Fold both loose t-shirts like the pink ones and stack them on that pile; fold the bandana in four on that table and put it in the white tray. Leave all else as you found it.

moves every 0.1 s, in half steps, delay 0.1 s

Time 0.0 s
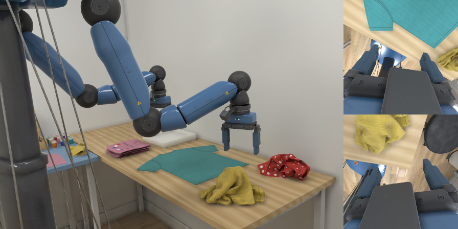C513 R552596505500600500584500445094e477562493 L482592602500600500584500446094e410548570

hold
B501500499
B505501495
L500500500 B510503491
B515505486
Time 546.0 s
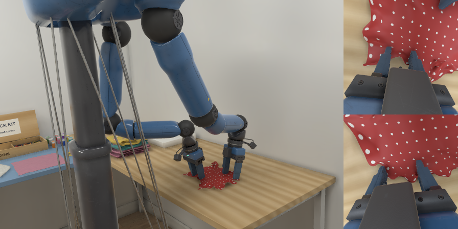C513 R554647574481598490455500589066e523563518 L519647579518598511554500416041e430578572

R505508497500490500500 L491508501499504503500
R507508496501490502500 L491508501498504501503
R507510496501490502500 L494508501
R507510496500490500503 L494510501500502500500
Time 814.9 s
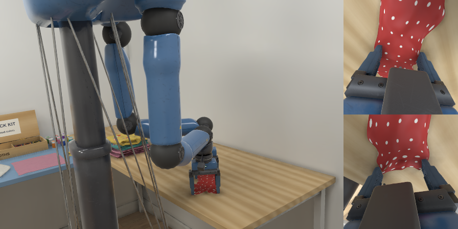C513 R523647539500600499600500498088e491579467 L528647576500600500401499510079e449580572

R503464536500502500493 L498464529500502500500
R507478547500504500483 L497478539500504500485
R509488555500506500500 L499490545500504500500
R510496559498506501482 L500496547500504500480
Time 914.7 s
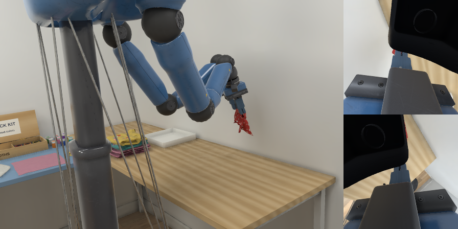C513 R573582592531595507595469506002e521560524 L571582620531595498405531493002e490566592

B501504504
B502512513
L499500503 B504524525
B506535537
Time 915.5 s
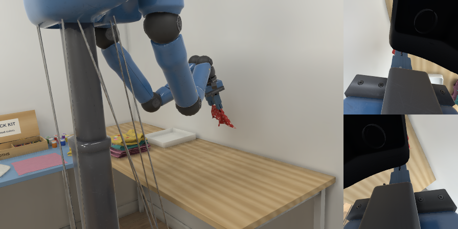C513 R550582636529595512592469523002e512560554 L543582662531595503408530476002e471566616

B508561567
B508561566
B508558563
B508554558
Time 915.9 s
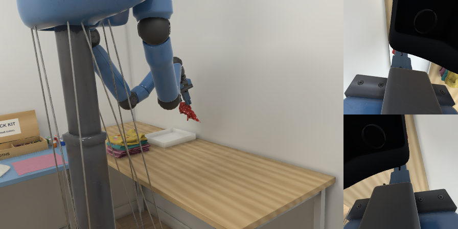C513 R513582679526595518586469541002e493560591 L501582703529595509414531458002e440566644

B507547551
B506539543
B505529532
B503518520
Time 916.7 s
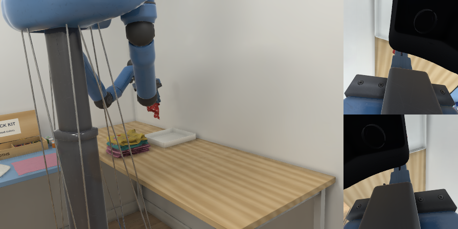C513 R475582708522595522577469556002e467560623 L459582730528595514423531444002e405566663

hold
hold
hold
hold
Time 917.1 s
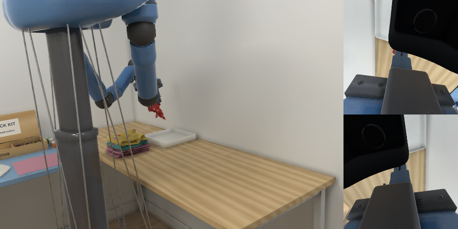C513 R476582708522595522577469556002e468560622 L459582730527595514423531444002e406566663

hold
hold
hold
R498502501 L498502501
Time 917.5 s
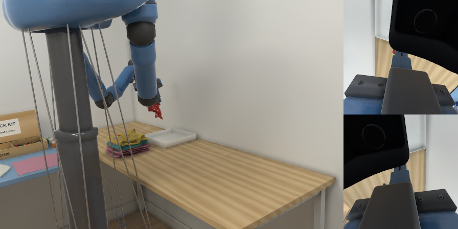C513 R476582708522595522577469556002e467560623 L460582730527595514423531444002e406566664

R498512501e500512500 L498512501e500512500
R497526499e500528500 L498528501e500528500
R500540500e500540500 L500540500e499540498
R502550499e501544497 L502550499e498544497
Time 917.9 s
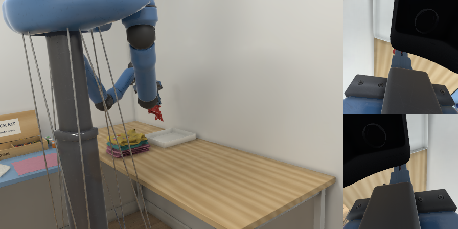C513 R475586708522595522577469556002e468563622 L459587730527595514423531444002e405569663

R502550499e501544497 L502548499e498544497
R500544500e500542500 L500544500e499542498
R500536500e501540502 L499538498e500540500
R500538500e500540500 L499538498e500540500
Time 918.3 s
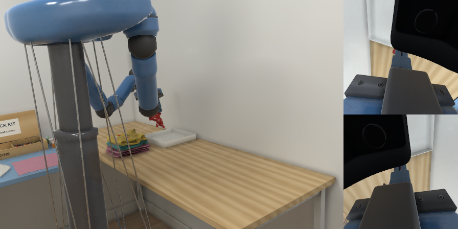C513 R476597708522595522577469556002e468573622 L459597730527595514423531444002e405579663

R500536500e500540500 L500536500e501540502
R499538498e498540501 L500538500e501540502
R500530500e499538503 L500532500e502538503
R500518500e500528504 L500518500e503528505
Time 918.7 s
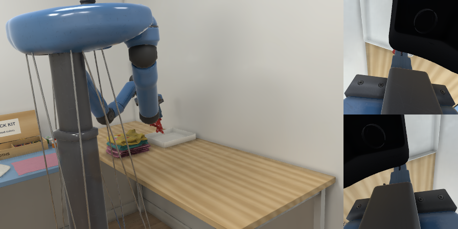C513 R476606708522595522577469556002e468582622 L459606730527595514423531444002e405588663

hold
hold
hold
hold
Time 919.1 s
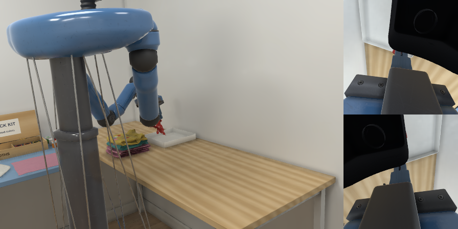C513 R476607708522595522577469556002e468585623 L459607730527595514423531444002e406591664

hold
hold
hold
R491500501 L493500500
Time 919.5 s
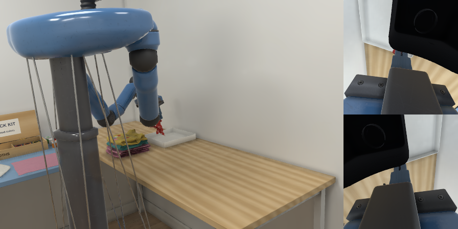C513 R476607708522595522577469556002e468585623 L459607730527595514423531444002e406591664

R484500500 L484500500
R476502503501500497500 L476502503502500499500
R473506505 L473504505
R471508506501500497500 L474508506502500499500
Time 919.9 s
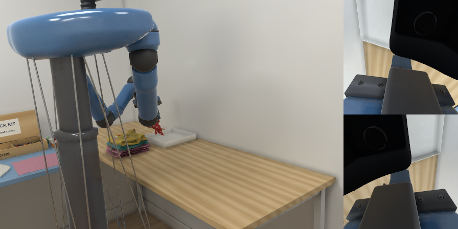C513 R472608709523595522577468556002e466585623 L456607731528595515423531444002e404592663

R473508505 L474510506503500498500
R475510505501500497500 L475512505
R478512506 L480512505502500499500
R482516506 L481514507502500499500
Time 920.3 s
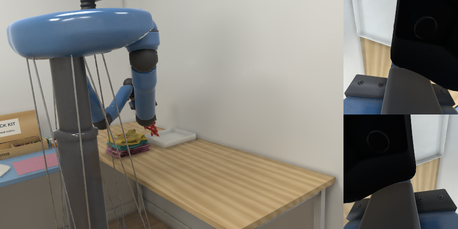C513 R466610710525594523576466555002e463584623 L450610732529594516423533445002e400594661

R482518506 L482518506
R482522506 L485522506
R485526506 L486526508
R491524505 L490526503
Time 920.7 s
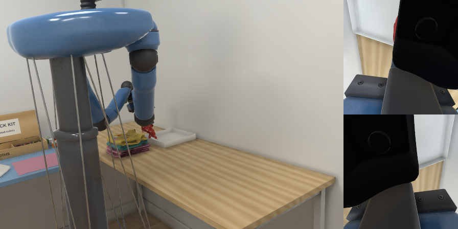C513 R462614711525594523576466555002e461584623 L446614734529594517423534445002e398595660

R499520503500502500500 L498522501
R510518501 L510516501
R520514502 L520512502
R527512503 L527510503
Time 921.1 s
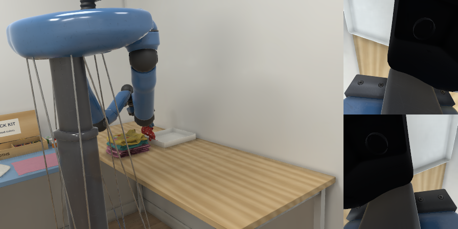C513 R463619712525594522577466555002e461584623 L447619734529594517423534445002e397596659

R532512502498498501500 L532512502498500501500
R532512502 L532512502
R530512503498500501500 L530512503
R526514501 L525514504499500503500
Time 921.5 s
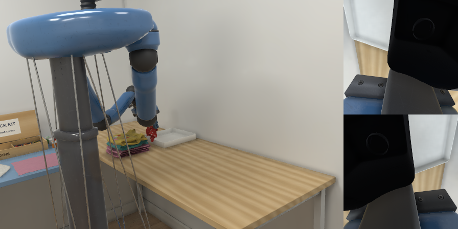C513 R470622713525594522577467555002e464585623 L454622735529594516423533445002e400594660

R524514502499500503500 L524514502
R523516500 L523516500498500501500
R523516503 L523516503
R523518503498500501500 L523516503498500501500
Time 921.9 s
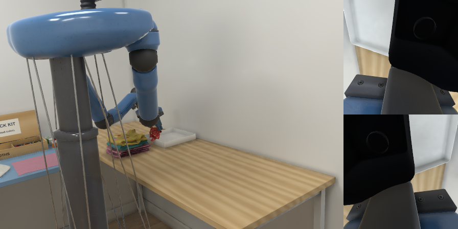C513 R475625713523595521577469556002e467585623 L459625735527595515423531445002e403593661

R521516504 L520516502499500503500
R521518504499500503500 L519518505
R521518504499500503500 L520518507498500501500
R519518505499500503500 L521518504498500501500
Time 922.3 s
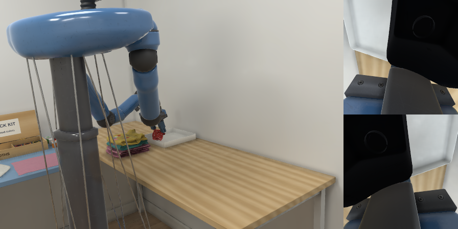C513 R480629714522596520578471556002e469585623 L464629736526596514422529445002e405592663

R517518506 L519518505499500503500
R520518507498500501500 L518518508
R518518508497500502500 L518518508498498501500
R516516507 L517516506498498501500
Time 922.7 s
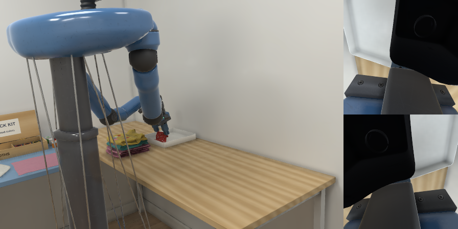C513 R484634716521596519578472556002e471584625 L468634738524596513422528444002e408589665

R515514505499500503500 L515514505499500503500
R510510506 L509512504
R506506503 L506506503
R503502501
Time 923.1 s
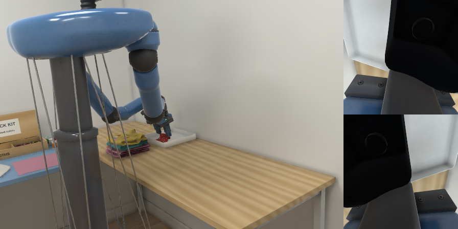C513 R487637717519597518579474556002e473582626 L471637739523597512421526444002e411587667

L500500500
hold
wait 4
R498498501 L498498501
hold
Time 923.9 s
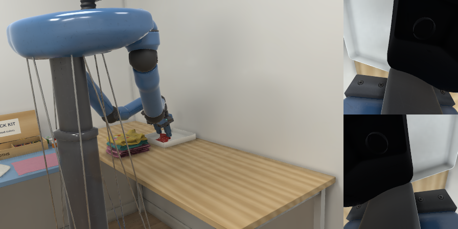C513 R487637717519597518579474556002e473582627 L471637739523596513421526444002e411587667

hold
hold
R503502501498500501500 L503502501498500501500
R505506501 L504506502497500502500
R508508505498500504500 L508508505498500504500
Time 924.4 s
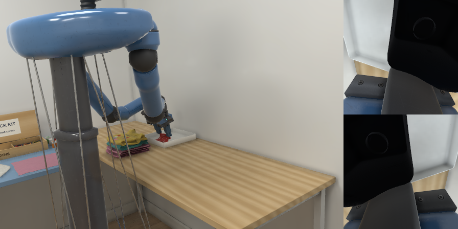C513 R487637717519597517579475556002e473581627 L471637740523597512421526444002e411587668

R510510506498500504500 L510510506498500504500
R513510506498500504500 L511510507498500504500
R511510507496498505500 L511510507496500505500
R510510508496498505500 L511508507496500505500
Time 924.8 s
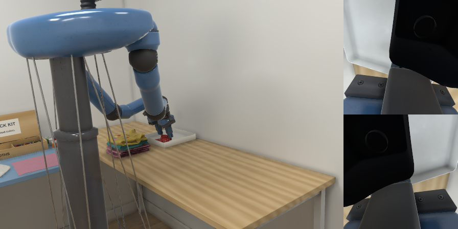C513 R489639719516597516579478557002e475579630 L473639741520597510421522443002e414583671

R510508508496500505500 L510510506496500505500
R510508506497500506500 L509508507496500505500
R510506506 L509506507498500504500
R506506503499500503500 L506504503499500503500
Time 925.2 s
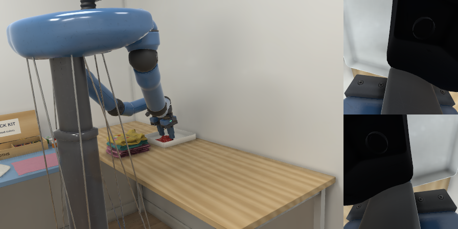C513 R492641721512598513580483558002e477575634 L476642743516598507420517443002e418578675

R504502502498500501500 L505502501499500503500
R501500502498500501500
hold
hold
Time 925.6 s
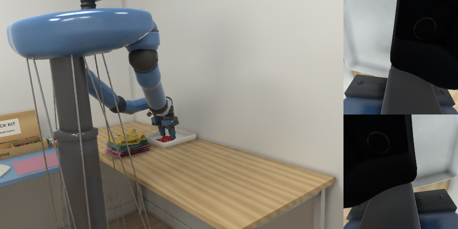C513 R493642721511599512580484558002e478573636 L477642743515599506420515443002e420576677

hold
R500498500
Re499510498 L500498500e500508500
Re500522496 Le499518498
R499498498e500530496 Le499528498
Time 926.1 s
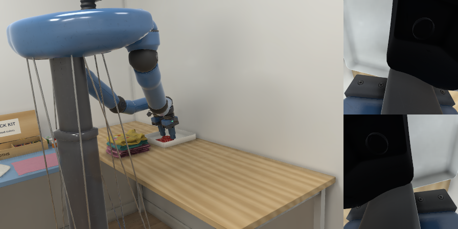C513 R493642721511599512580484558002e478573636 L477642743515599506420515443002e420576677

Re500534496 Le499532498
Re501538497 Le500536500
Re500538500 Le500536500
Re500538500 Le501536502
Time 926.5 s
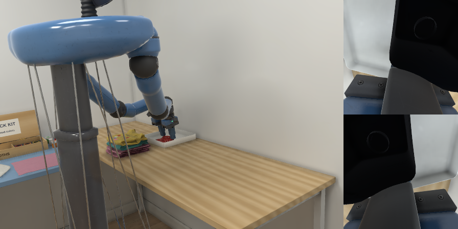C513 R493642721511599512580484558002e478581635 L477642743515599506420515443002e420583676

Re501536502 Le501536502
Re501534502 Le502532503
R500500500e501528502 Le502528503
Re501522502 L500500500e502522503
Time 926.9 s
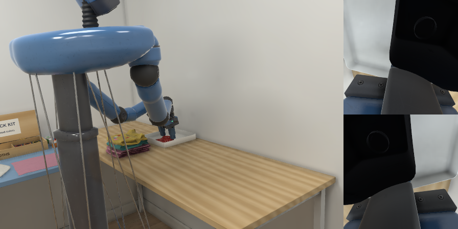C513 R493642721511599512580484558002e478589635 L477642743515599506420515443002e420591676

Re501516502 Le501516502
hold
hold
hold
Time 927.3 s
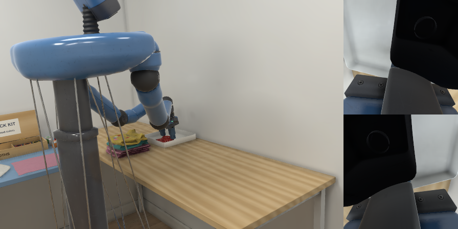C513 R493642721511599512580485558002e478593635 L477642743515599506420515443002e420595677

hold
R500502500498500501500 L499502498499500503500
R500504500498500504500 L499504498498500504500
R499506498496500505500 L499506498497498506500
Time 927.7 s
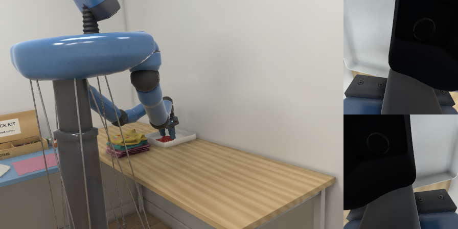C513 R493643721510599511580485558002e478592635 L477642743514599505419514443002e420595677

R499508498494500506500 L496508498498498508500
R499506498494500506500 L498508497498500508500
R496506498494500506500 L498506497495500508500
R496508498494500506500 L496506498495500508500
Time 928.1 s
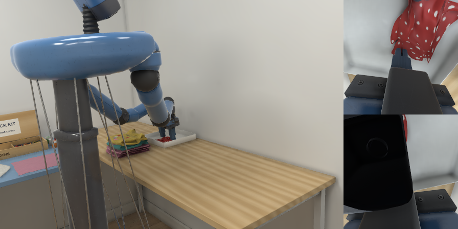C513 R492644721506600507581491558002e480590637 L476644743508600503419508442002e422593678

R497506499494500506500 L496506498495500508500
R496506498494500506500 L499506498497500506500
R498504497494500506500 L499504498497500506500
R499502498496500505500 L499502498499500505500
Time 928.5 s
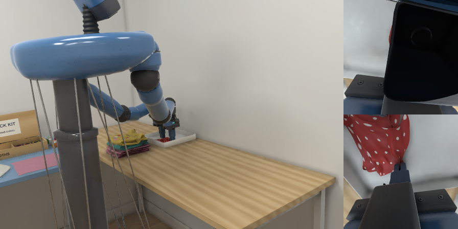C513 R492646720501600502581498558002e481587640 L476646742502600500419502442002e424589680

R499502498 L499502498
L499502498499500503500
hold
hold
